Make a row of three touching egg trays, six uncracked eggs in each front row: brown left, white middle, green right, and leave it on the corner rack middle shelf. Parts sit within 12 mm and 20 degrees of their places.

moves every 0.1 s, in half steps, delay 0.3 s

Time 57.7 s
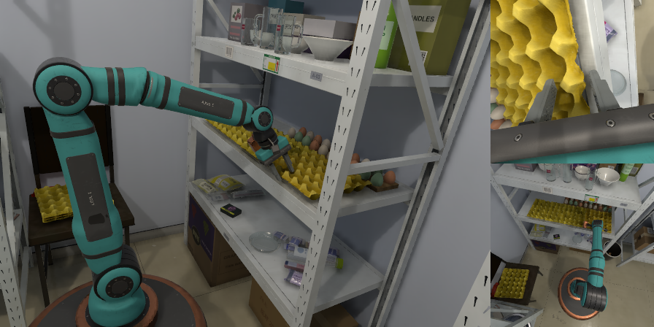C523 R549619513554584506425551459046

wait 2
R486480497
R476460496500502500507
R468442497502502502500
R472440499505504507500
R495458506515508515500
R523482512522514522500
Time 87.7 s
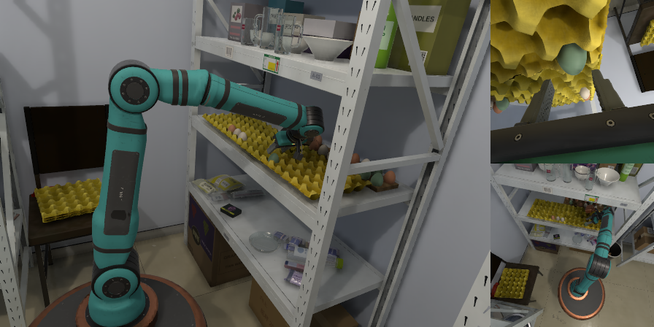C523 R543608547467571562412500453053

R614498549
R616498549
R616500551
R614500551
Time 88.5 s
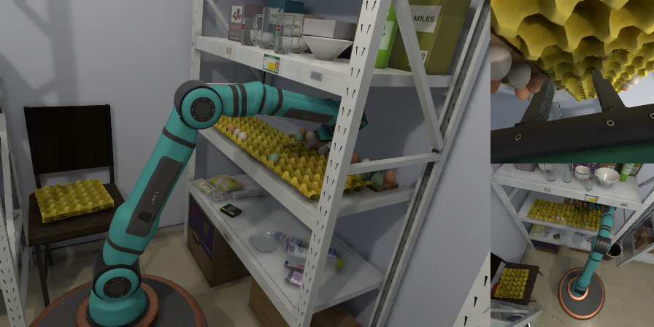C523 R584606565466571562412499452053

R548498521
R521496508
hold
hold
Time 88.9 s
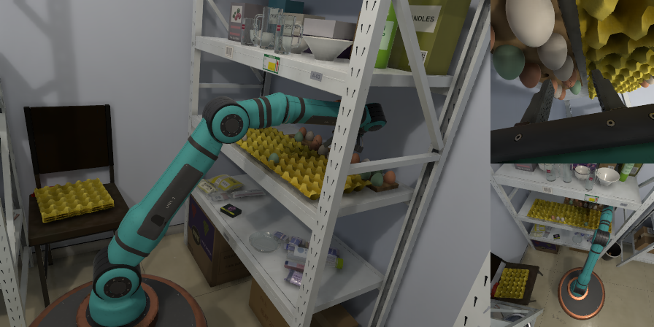C523 R603607574466571562412499452053

hold
hold
R498518498
R498536498500500500497
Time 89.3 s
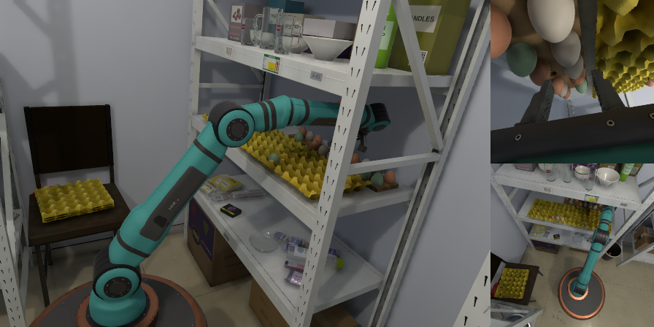C523 R605607575466571562412499453053

R498550498
R498546498500500500497
R498530498
R498514498500500498497
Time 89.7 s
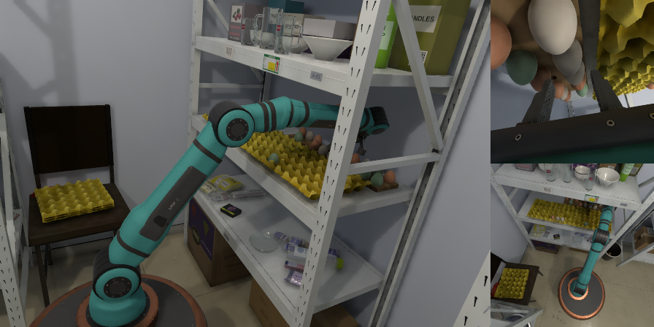C523 R605611575466571562412500453050

hold
R498498496500500500497
hold
R498498498500500500497
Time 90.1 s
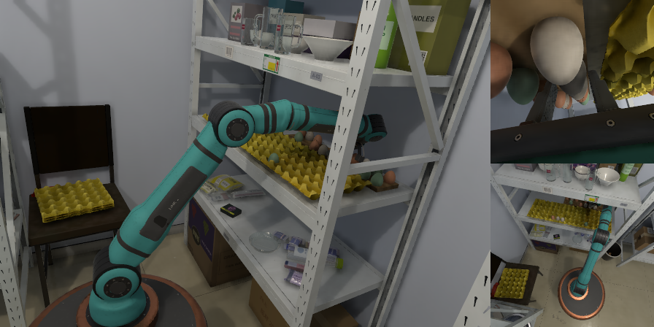C523 R605617575466571562412500453044

R498498498
R496494498
R498476498
R496452498
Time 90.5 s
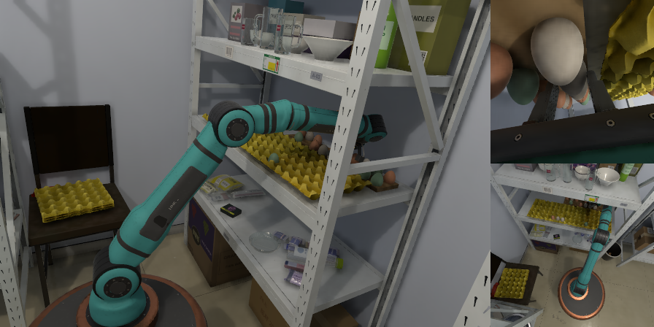C523 R605617575466571562412500453040

R486424499
R468414503
R433434510
R404466515
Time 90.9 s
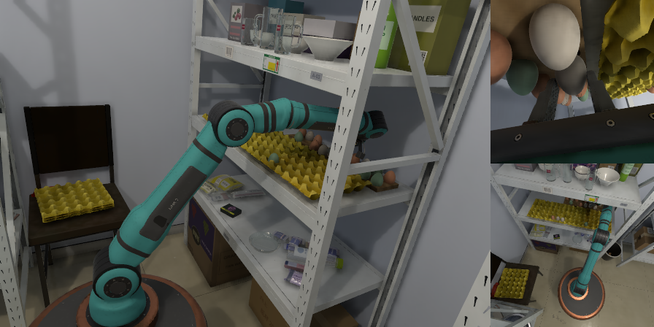C523 R605612575467571562412500453040

R384490517
R378496517
R378498519
R378498519
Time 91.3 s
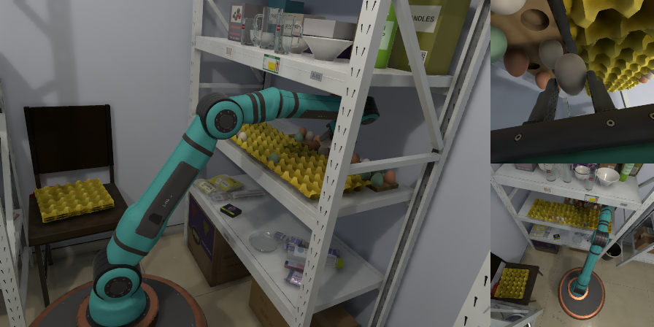C523 R593602577467571562412500453040

R378498519
R380498517
R380498519
R380498517
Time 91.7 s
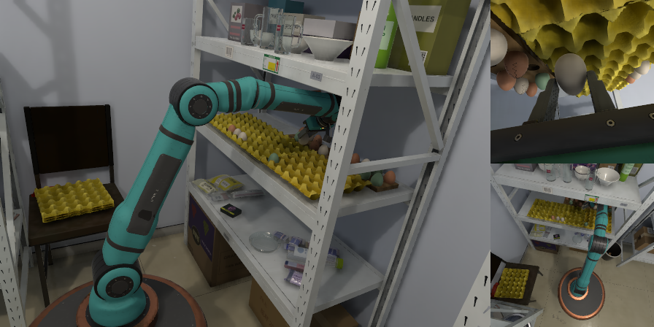C523 R570603581467571562412500453040

R378498519
R378498517
R378498519
R380498519
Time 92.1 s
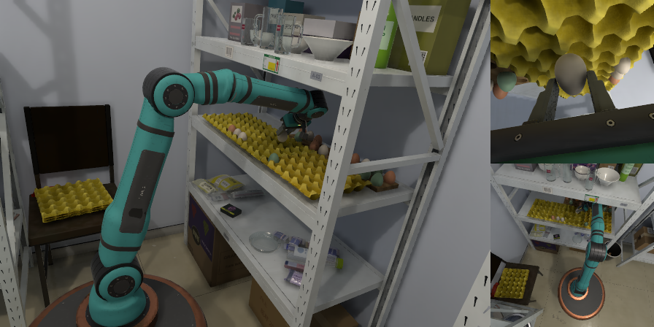C523 R551603584467571562412500453040

R388506518
R400518513
R435540508
R470554503
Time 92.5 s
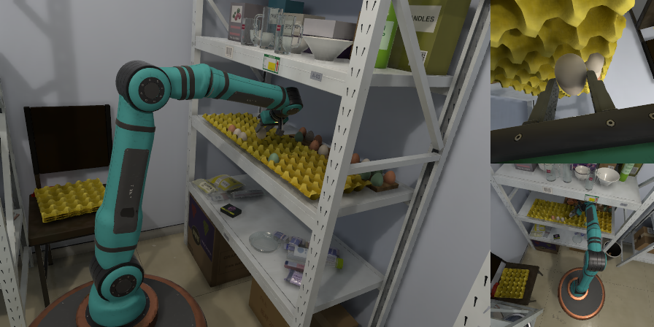C523 R526603589467571562412500453040

R494556499
R498544498
R498524496
hold
